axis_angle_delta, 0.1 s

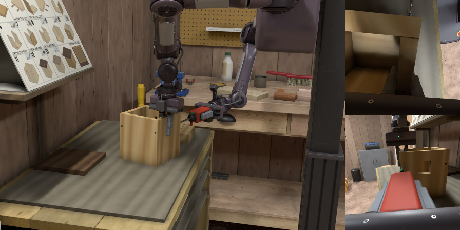R 352 -149 130, 29 96 1, 96 -29 2, 42. L 419 73 123, 1 3 -100, -96 29 0, 16. Base. Camera 19 1569 595, 24 -94 -26, -97 -25 2

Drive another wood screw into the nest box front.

right position: 0.3 1.0 0.2; rotation: 0.40 0.92 0.03 1.4; gripper: 3.2
left position: -0.4 -0.9 0.0; rotation: -0.84 0.55 -0.01 1.6; gripper: 0.0
base: 0.0 0.0 0.0
